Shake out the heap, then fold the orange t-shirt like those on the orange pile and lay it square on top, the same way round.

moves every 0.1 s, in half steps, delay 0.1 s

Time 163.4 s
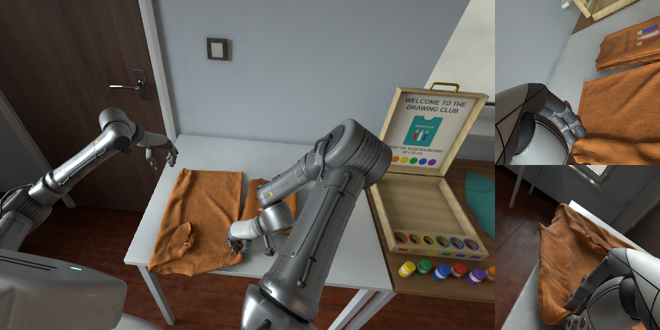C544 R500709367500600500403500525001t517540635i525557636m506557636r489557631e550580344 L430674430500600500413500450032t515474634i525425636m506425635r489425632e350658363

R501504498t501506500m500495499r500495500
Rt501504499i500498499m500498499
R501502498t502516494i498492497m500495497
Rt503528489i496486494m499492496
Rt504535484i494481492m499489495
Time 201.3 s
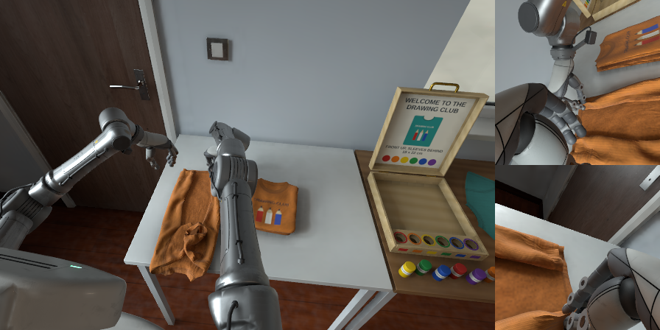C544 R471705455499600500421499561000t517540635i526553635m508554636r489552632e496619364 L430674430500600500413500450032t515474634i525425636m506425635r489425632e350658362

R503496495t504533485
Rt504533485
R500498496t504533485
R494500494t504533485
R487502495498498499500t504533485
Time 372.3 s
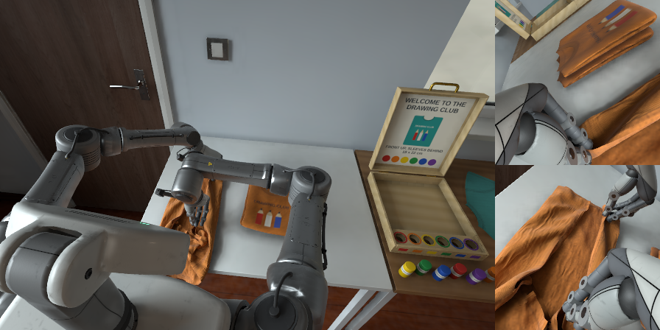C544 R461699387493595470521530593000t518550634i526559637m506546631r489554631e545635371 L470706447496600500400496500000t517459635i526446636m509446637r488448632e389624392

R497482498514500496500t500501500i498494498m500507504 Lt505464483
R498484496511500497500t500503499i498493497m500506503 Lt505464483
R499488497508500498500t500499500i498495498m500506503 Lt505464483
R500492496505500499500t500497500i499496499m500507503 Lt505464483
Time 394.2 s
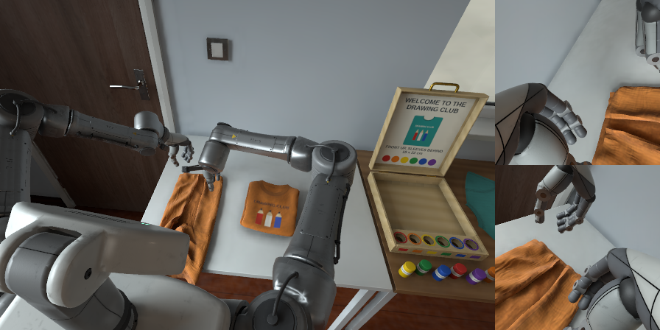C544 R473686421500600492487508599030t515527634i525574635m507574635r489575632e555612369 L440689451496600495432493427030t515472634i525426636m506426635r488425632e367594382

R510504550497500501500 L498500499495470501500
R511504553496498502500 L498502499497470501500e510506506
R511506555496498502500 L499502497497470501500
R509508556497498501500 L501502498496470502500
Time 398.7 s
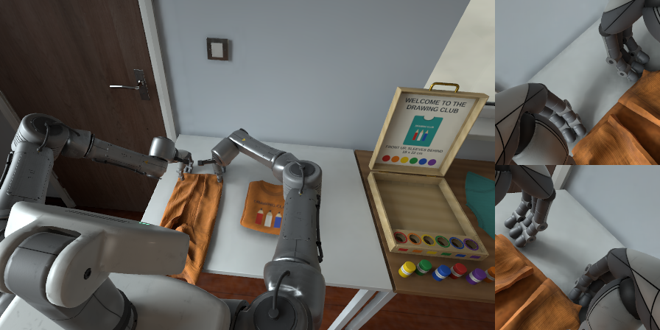C544 R476710453500600493482506598037t514524634i525578635m507577635r489578632e541633373 L441710454500600493476493403037t514476634i525423635m506423635r488422632e371614387

hold
R501504494t500502500i500499500m500499500r500497500 L499502495t500498500i500501500m500501500r500502500
R502502492t501505500i500496500m500496500r500494500 L498502492t501495500i500505500m500504500r500506500
R503502490t501505500 L498504492t501495500i500505500
R502502492t501504500m500496500r500494500 L499504490t501496500i500505500m500504500r500506500
R502502492t501504500i500496500m500496500r500494500 L499502490t501496500i500505500m500504500r500506500
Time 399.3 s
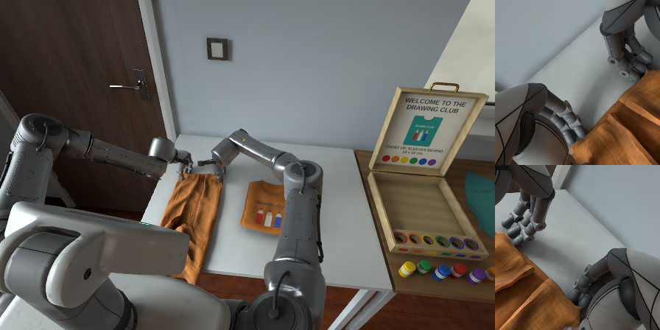C544 R476710452499600494482506598031t515528634i525575635m507574635r489573632e542633373 L440710453500600493476493403030t515473634i525427635m506426635r488427632e370614387

R502502492m500496500r500494500 L501502491t501496500i500505500m500504500r500506500
R503502490t501504500i500496500m500496500r500494500 L501502491t501497500i500505500m500504500r500506500
R503502490i500496500m500496500r500494500 L501502491t501497500i500505500m500504500r500506500
R502502492t500503500i500496500m500496500r500494499 L501502491t501497500i500505500m500504500r500506500
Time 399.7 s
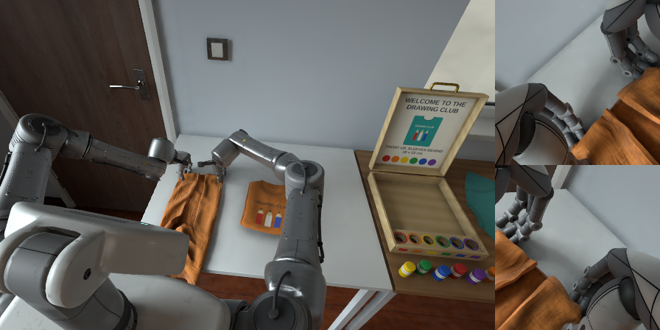C544 R476710451499600493482506598022t516532634i525571635m507569635r489565632e542632373 L440710452499600493476493403021t515468634i525432636m506430635r488434632e370614387

R501502491t500503500i500496500m500496500r500494499 L501502491t500497500i500506500m500504500r500506500
R501502491i500496500m500496500r500494500 L500502493t500497500i500506499m500505500r500506500
R502502492t500503500i500496500m500496500 L500502493t500497500i500506499m500505500r500506500
R502502492i500496500m500495500r500495500 L499504490t500497500i500506500m500505500r500506499
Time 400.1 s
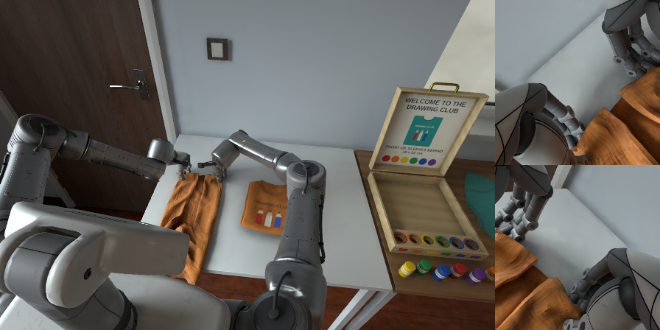C544 R476710450500600493482507598012t516537634i525566635m506564635r489557631e543632372 L440710451499600493476493403010t516464634i525440635m506436635r488443632e369614387

R501502491t500502501i500496500m500495500r500495500 L499504490t501497500m500505500r500505499
R502502492t500502501i500495500m500495500 Lt501497501i499506500m500505500
Rt500503501i500495500m500495500 L500504496t501496501i499507499m500506500
Rt501504500i500494500m500494500 Lt501495500m500506499
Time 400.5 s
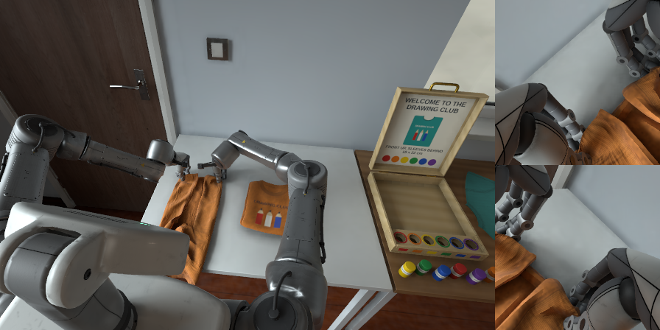C544 R476710449499600493482507598005t517540634i525562636m507559636r489552632e544632372 L440710450500600493476493403004t516463635i525443636m506441636r488448631e368614386

R501504498t501506500i499493500m500494500 Lt501497499i499504499m500507499
Rt501505500i499492499m500493499 Lt501490497i499505498m500504498
Rt501503499i499492498m500496498 Lt503478492i497512495m499507496
Rt502517494i498488496m499492496 Lt504467487i495518492m499509494
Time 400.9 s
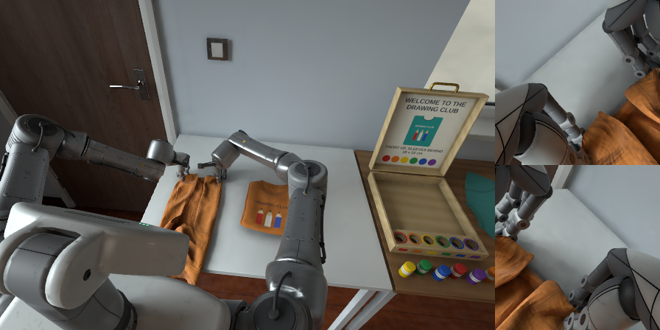C544 R476710449499600493482506598001t517540636i526558637m507556637r489551632e544632372 L440710450500600493476493403002t516463635i526445636m507444637r488449631e368614386

Rt504529488i496483493m499489494 Lt505464484i494519491m499511494
Rt505537483i494479490m499486493 Lt504465484
Rt505537484i494479491 Lt504465485i492518492
Rt505537483 Lt504465485
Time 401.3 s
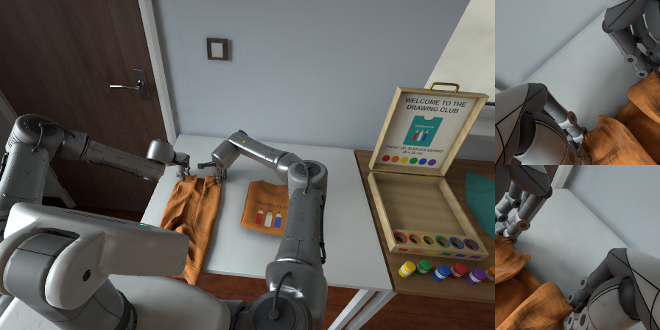C544 R476710449499600493482507598000t517540635i527555636m510556637r489551632e544632372 L440710450499600493476493403000t517461635i528446636m506443636r488449631e368614386

Rt505537483i494480491 Lt504465485
Rt505537483 Lt504465484
Rt505537483 L499504497t504465484i493519491
R502498497t505536483 L499498497t504465484
R501490494t505536483 L499490495503500499500t504465484
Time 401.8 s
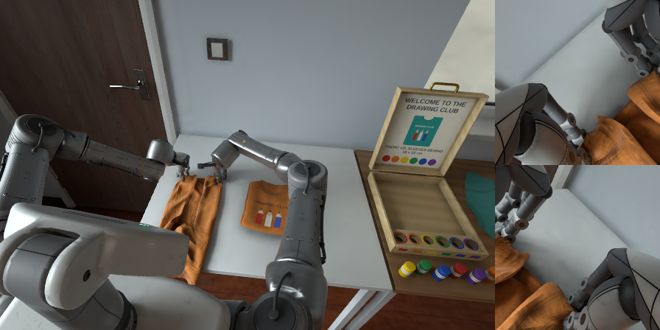C544 R476710449500600493482507598000t517541635i526556636m510556637r489551632e544632372 L440710450500600493476493403000t517461635i526446636m506443636r488449631e368614386

R502476489504500500500t505536483 L498474492t504465484
R500460484505502499500t505536483 L499458486505500499500t504465484
R500448479507502500500t505536483 L500446479507502500500t504465484
R499444474507502500500t505536483 L498444476509502501500t504465484e485466489
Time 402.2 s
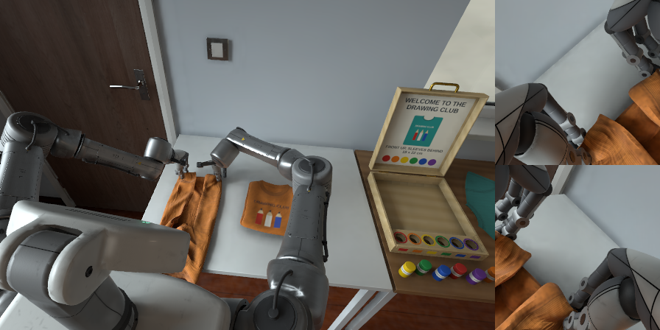C544 R476705447500600496483504598000t517541635i526555636m510556637r489551632e546628372 L439705448500600496476496403000t517460635i526446636m506443636r488449631e365611385

R499442469507502500500t505536483 L499442474509502501500t504465484e482466487
R499444467507502500500t505536483 L498444468509502501500t504465484e480472486
R496446463510502499500t505536483 L496448463509502501500t504465485
R497450459510502499500t505536483 L497450461510502499500t504465485
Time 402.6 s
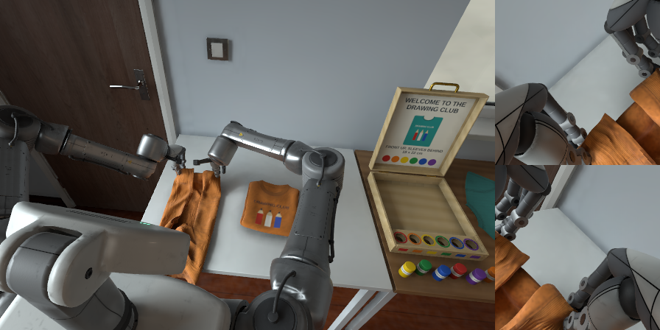C544 R476692441500600503484497599000t517541635i526555636m510556637r489551632e552618370 L439692442500600503475503403000t517460635i526445636m506443636r488449631e359603381

R497452454510502499500t505536483 L497452459510502499500t504465485
R496456451510502499500t505536483 L496456456510502499500t504466484
R495464453508502498500t505536483 L497464454507502500500t504466484
R496470456507500500500t505536483 L497472459507502500500t504466484e487486487
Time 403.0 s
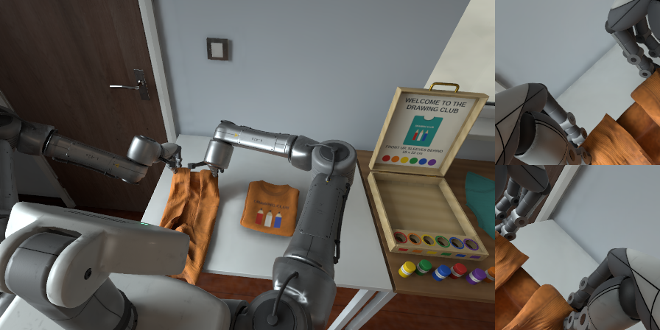C544 R475683432501599511486489598000t517541635i526555636m510556637r489551632e556611368 L438683434501599511473511404000t517460635i526445636m506443637r488449631e352600377

R497478466504500500500t505536483 L498478468506502501500t504466484e489490491
R499484474503500499500t505536483 L499484474504502500500t504466484e492496493
R500492484t505536483 Lt504466484
Rt505536483 L500498493500500500500t504466484
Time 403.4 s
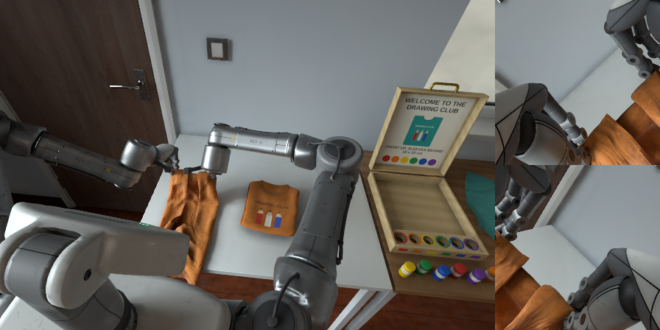C544 R474680426501599514486487598000t517541635i526555636m510556637r489551632e557608368 L437680429501599514472514405000t517460635i526445636m506443637r488449631e350599374

Rt505536483 Lt504466484
Rt505536483 Lt504466484
Rt505536483 Lt504466484
Rt505536483 Lt504466484
Rt505536483 Lt504466484
Rt505536483 Lt504466484
R499496497502502501500t505536483 L501496498t504466484
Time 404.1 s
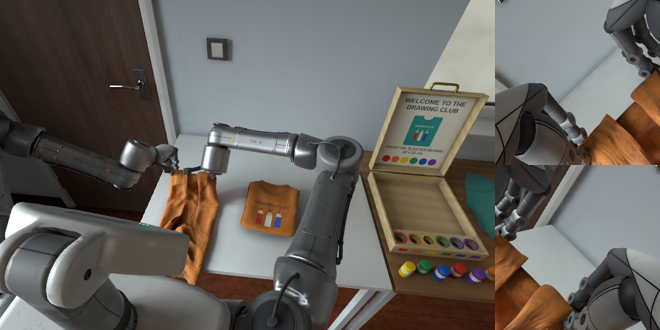C544 R474680426501599513486487598000t517541635i526555636m510556637r489551632e557608368 L437680429501599514472514405000t517460635i526445636m506443637r488449631e350598375

R500484496507502500500t505536483 L502484497504500500500t504466484
R500470493512502500500t505536483 L501470494512500500500t504466484
R499462490514502499500t505536483 L502462492514502499500t504466484
R499462490514502499500t505536484 L502462492514502499500t504466484
